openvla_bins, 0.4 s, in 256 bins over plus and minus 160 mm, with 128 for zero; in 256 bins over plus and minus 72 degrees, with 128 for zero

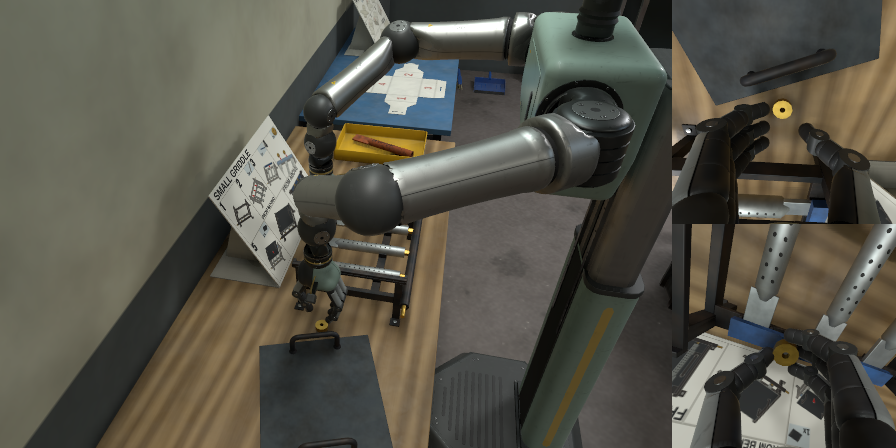R -35 -13 1349, 1 78 63, 22 61 -76, 24, tips 0 -19 144, 23 9 144, 0 22 147, -23 10 144. L -35 190 1156, 1 79 61, -97 -13 19, 33, tips 0 26 145, 23 -25 147, 0 -24 147, -23 -24 147. Base. Camera 933, -1 -79 -62

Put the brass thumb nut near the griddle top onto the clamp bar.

129 128 128 129 195 181 18 128 125 129 128 129 129 128 129 128 128 128 128 129 128 128 128 128 128 66 128 128 128 128 128 128 128 128 128 128 128 128 128 128 128
